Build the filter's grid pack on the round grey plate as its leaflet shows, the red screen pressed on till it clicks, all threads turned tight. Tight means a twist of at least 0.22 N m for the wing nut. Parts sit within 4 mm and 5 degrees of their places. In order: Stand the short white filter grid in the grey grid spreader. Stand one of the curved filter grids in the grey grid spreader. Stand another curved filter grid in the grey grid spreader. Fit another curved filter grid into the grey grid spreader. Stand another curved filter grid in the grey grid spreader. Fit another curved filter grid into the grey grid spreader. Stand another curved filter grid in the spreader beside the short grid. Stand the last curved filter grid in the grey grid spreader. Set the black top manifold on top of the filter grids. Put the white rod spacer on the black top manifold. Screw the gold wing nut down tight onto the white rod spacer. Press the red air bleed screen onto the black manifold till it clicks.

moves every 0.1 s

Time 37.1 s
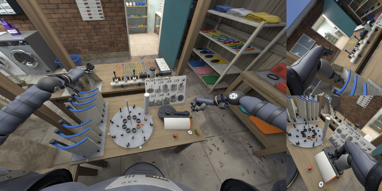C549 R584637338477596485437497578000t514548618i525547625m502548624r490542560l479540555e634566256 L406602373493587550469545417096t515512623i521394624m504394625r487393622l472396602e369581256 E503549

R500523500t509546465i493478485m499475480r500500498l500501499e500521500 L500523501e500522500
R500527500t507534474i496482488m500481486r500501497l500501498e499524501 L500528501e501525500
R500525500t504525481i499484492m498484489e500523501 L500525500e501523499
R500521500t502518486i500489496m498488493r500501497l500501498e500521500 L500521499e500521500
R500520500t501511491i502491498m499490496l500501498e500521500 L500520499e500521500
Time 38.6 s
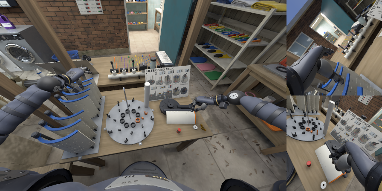C549 R584636338477596485437497578000t515547617i527552626m504548626r490541560l479540554e635567256 L406602373493587550469545417096t515512623i521394624m504394625r487393622l472396602e369582257 E503549

Rt496495502i500501500m501503501r500500501
Ri499501500
Ri499501500 L500501500 E486499
Rm500502501 E459497
E425495
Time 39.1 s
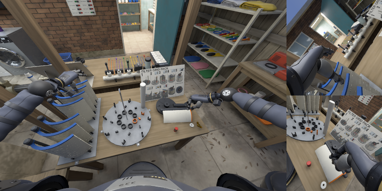C549 R574637345478596483430497572000t515545618i525550626m505548626r490542560l479540554e632567268 L393602364489587549476545414096t515512623i521394624m504394625r487393622l472396602e367582244 E497549

E396493
E381491
E383491
E402493
Rm500501500 E435495
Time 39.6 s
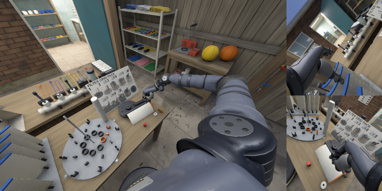C546 R500637366491596474403497522000t515545618i525550626m505548626r490542560l479540554e591568334 L339603284464587535527545415096t515512623i521394624m504394625r487393622l472396602e382583170 E464546

hold
hold
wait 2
Rm501501500
hold
Ri502506502m500501501
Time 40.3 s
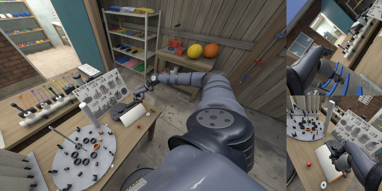C546 R490637366493596473401497515000t515545618i525550626m505548625r490542560l479540554e582568340 L335603271461587532533545417096t515512623i521394624m504394625r487393622l472396602e387583161 E460546

Rt495492502i501505501m500500499
Rt495484505i502522504m499492488r500500501l500500501
Rt493461505i499538502m500489470r500500502l500500502
Rt493452501i493542499m499494457
Rt500462498i493532496m501503465r500500502l500500502
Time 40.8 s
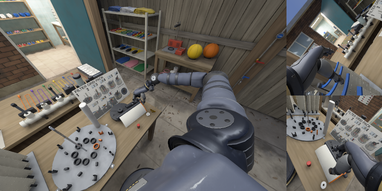C546 R490638366493596473401497515048t507502623i522590628m505538587r490542562l478540556e582568340 L335603271461587532533545417096t515512623i521394624m504394625r487393622l472396602e387583161 E460546

Rt502481498i495520495m501505484r500500502
Rt503491499i496512496m501502496l500500502
Rt501496500i496506498m501501497r500500502
Rt502498500
Rt503500501r500499501l500499501
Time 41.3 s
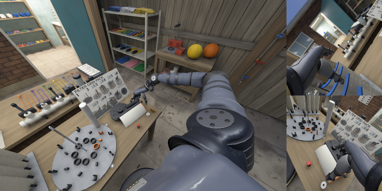C546 R490638366493596473401497515072t512488622i516605624m506543575r490541565l478540558e582568340 L335603271461587532533545417096t515512623i521394624m504394625r487393622l472396602e387583161 E460546

Rt503501501r500499501
hold
Rl501500501
Rt501499500m500500499
Ri499500500
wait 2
R499502504501502502500t501511502i500495502 L500495508500501500500
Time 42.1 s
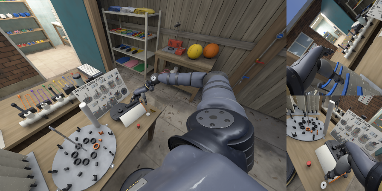C546 R490638366493596473401497515072t515488623i515606624m506544574r490540566l479539560e582568340 L335603272461587532533545417096t515512623i521394624m504394625r487393622l472396602e387583161 E460546

R497504509502504505500t501518502i500488502 L499490518500503500500
R496507516503507509500t500516501 L497484530500505500500
R495509522504509512500t500512500i500488500 L496478539500506500500
R494511525505510513500t500512500i500490500 L496474544500507500500
R493512525505511513500t500513500i500489500 L497473546500508500500
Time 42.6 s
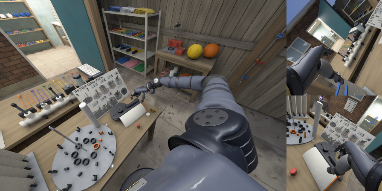C546 R486642377471594482407477528038t515512625i515587626m506544574r490540566l479539560e583572339 L334592290465587536524545414096t515512623i521394624m504394625r487393622l472396602e381587178 E460546

R493512525505511513500t500507500i500489500 L497473546501508500500
R493511525506511514500t500503500i500489500 L496473546501507500500
R494511524506511514500t500502500i500495500 L496474544500507501500
R498512522506511513500i500496500e497540482 L497477541500507501500
R504512518506511513500t500503499i500494499e499545475 L498482532500505500500
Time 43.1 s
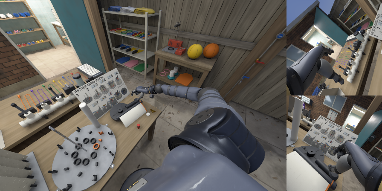C546 R482647389449586498421454541027t515518625i515576626m506543574r490540566l479539560e581587334 L332580312470587539513545412096t515512623i521394624m504394625r487393622l472396602e377582205 E460546

R512513513506512513500t501518496i502479495m500500498r500500498l500500498e501547468 L499487521501503500500
R520511509507512513500t500501500i500501500m499500500r500500501l500499500e501547461 L499493509
R527511505508511513500i499507501m500500501r500500501e498548454
R536512501508511513500t499491502l500500501e494547447
R540514498508511512500e488544446 L500500499500500500500
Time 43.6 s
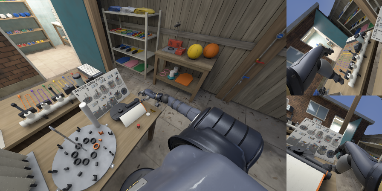C546 R496654394431569522447431548024t515520624i515574625m506543574r490540566l479539560e581612312 L332577318471587541511545412096t515512623i521394624m504394625r487393622l472396602e377580212 E460546

R533522498507510509500e477538457
R520529499505507506500e467530474
R504528501503503504500e466520490
R495521503e475510502
R495511502e488503504
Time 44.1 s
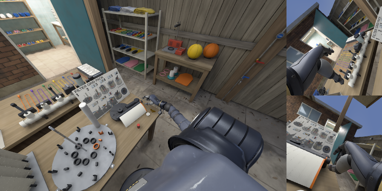C546 R503665394428561533457423548025t515519625i515574625m506543575r490540566l479539560e567625300 L332577318471587541511545411096t515512623i521394624m504394625r487393622l472396602e377580212 E460546

Re497500502
R500499500
hold
hold
hold
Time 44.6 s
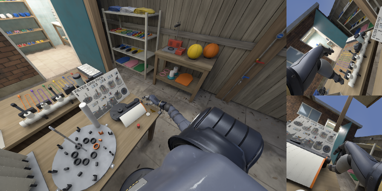C546 R502666395428561533457423548025t515519625i515574625m506543575r490540566l479539560e566626300 L332577318471587541511545411096t515512623i521394624m504394625r487393622l472396602e377580212 E460546

hold
R496504500
R491509501
R488511503
R487510505
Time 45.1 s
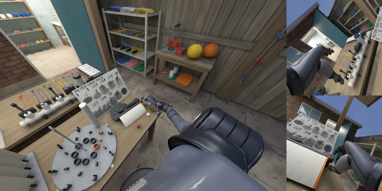C546 R499670396428561533457423548025t515519625i515574625m506543575r490540566l479539560e562626302 L332577318471587541511545411096t515512623i521394624m504394625r487393622l472396602e377580212 E460546

R489509505
R491508504
R494505502
hold
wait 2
Rt500507500i500495500
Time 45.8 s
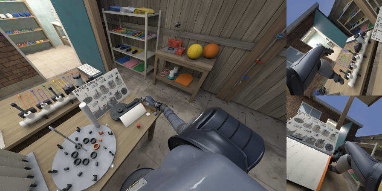C546 R495673397428561533457423548025t515519625i515574625m506543575r490540566l479539560e557626305 L332577318471587541511545411096t515512623i521394624m504394625r487393622l472396602e377580212 E460546

hold
Rt500507500i500495500
Rt500505500i500495500
Rt500505500i500495500
Rt500505500i500495500
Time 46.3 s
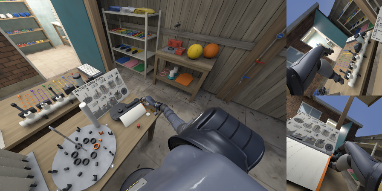C546 R495673397428561533457423548013t515528625i515568626m506543575r490540566l479539560e557626305 L332577318471587541511545411096t515512623i521394624m504394625r487393622l472396602e377580212 E460546

Rt500505500i500501500
Rt501511497i502489497m500500499r500500499l500500499
Rt504532485i506466485m500500497r500500497l500500498
Rt507548469i510450468l501500497
Rt509552463i512448462m500500497r500500497
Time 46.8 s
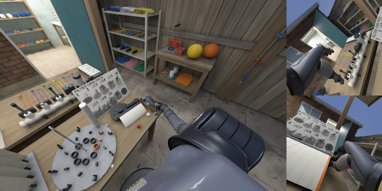C546 R495673397428561533457423548006t515534623i515566625m506544572r490540564l479539557e557626305 L332577318471587541511545411096t515512623i521394624m504394625r487393622l472396602e377580212 E460546

Rm500500497r500500497l501501497
Rt508547467i513445460m500500497
Rt508540472i514439458m500500497r500500497l500500498
Rt507535475m500500497r500500497l500500498
R500496500501500499500
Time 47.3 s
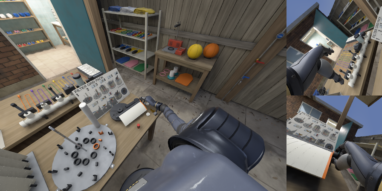C546 R495673397428561533457423547000t515546619i514577624m506544567r491540559l479540554e557626305 L332577318471587541511545411096t515512623i521394624m504394625r487393622l472396602e377580212 E460546

R499489499503500497500t507534476m500500497r499501497l500501498
R499484498504500496500
R499481498505499495500
R498480498506500495500m500501498r500501499l500501499
R498480498506500495500
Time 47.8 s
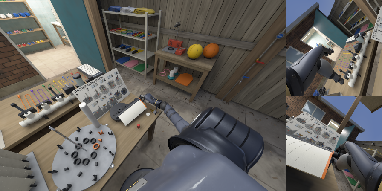C546 R494664396433564538450423540000t515545619i514577624m506544564r490542557l478541552e562626301 L332577318471587541511545411096t515512623i521394624m504394625r487393622l472396602e376580212 E460546

R498480498506500495500
R499480499507500495500t507534477r500501499e515496498
R498481498507499496500
R498481498507499497500
R498482497507499498500
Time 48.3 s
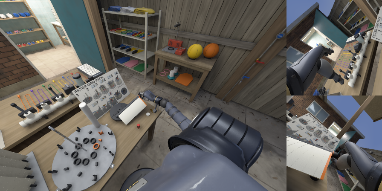C546 R494653396438563546444423530001t515545620i514577624m506545563r490542556l478542551e569625299 L332577318471587541511545411096t515512623i521394624m504394625r487393622l472396602e376580212 E460546

R498484497508498499500
R497485497508497500500
R498485497507497500500
R498485497507498500500
R498486497508498500500
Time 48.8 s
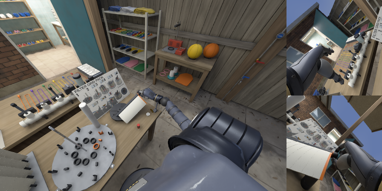C546 R492645394436557552442420516001t515545620i514577624m506545563r490542556l478542551e570625297 L332577318471587541511545411096t515512623i521394624m504394625r487393622l472396602e376580212 E460546

R498486497508498501500t506534477l500500499
R498485497508498501500
R497485497507497500500
R498486497507497500500e502498502
R498486498508497500500
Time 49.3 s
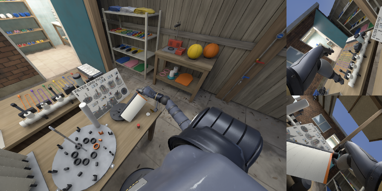C546 R491638393434550556442419502001t513545620i514576624m506545563r490543556l478542551e569626297 L332577318471587541511545411096t515512623i521394624m504394625r487393622l472396602e377580212 E460546

R498486497508498500500
R497486497507497500500
R496488496507497500500
R496489496508497500500
R497490496507496500500t510534478i514436459
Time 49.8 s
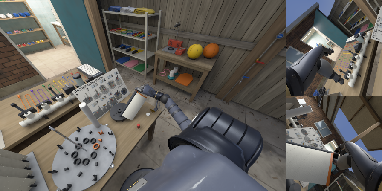C546 R489631391430541559441420486001t511545620i515576624m506545563r490543556l478542551e568626297 L332577318471587541511545411096t515512623i521394624m504394625r487393622l472396602e377580212 E460546

R497489497507496500500
R497489497507496500500
R496489496507496500500t511534477
R496489496507496499500
R496489496507496499500
